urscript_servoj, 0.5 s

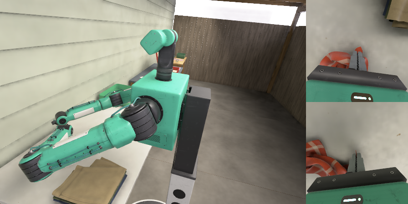R joints 62 7 -81 54 64 -78 -130, 683 -23 31, 0 -1 -100, -4 -100 1, 2. L joints 61 25 -89 87 64 -77 65, 568 85 31, -1 -1 -100, -1 100 -1, 2. Torso joints 756. Base. Camera -102 789 845, 22 -89 -40, -95 -28 10
servoj([1.0773, 0.1197, -1.4182, 0.9482, 1.1087, -1.3563, -2.2612]) # right
rq_move(250) # right
servoj([1.0579, 0.4386, -1.5617, 1.5125, 1.1156, -1.3365, 1.1375]) # left
rq_move(249) # left
set_torso([0.756])
set_base([0.000, 0.000, 0.0000])

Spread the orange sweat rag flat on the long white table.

servoj([1.0985, 0.1597, -1.3676, 1.0349, 1.1005, -1.4345, -1.9723]) # right
rq_move(244) # right
servoj([1.1028, 0.4601, -1.5412, 1.5679, 1.1522, -1.3879, 1.0751]) # left
rq_move(243) # left
set_base([0.000, 0.000, 0.0001])
